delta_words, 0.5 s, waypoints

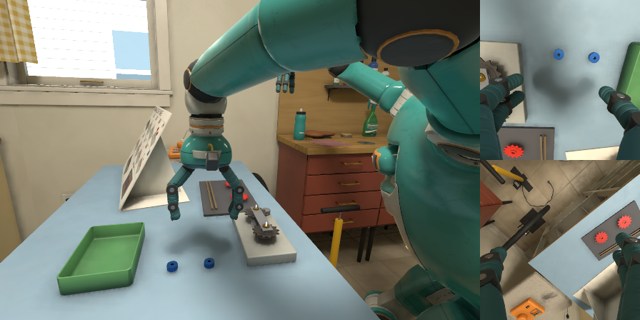R 167 -24 904, 0 100 0, -42 0 -91, 126, tips 0 -75 146, 12 74 147, -12 74 147. L -58 214 423, -1 100 0, -98 -1 -20, 91, tips 0 57 146, 12 -51 147, -12 -52 147. Base. Camera 318, 1 26 97, 100 -3 0

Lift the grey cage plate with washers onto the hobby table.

R down 1 tipaway 0 L right 81 down 6 away 48 tipaway 0 close 35t500485495i500522484m500522483 B500500500
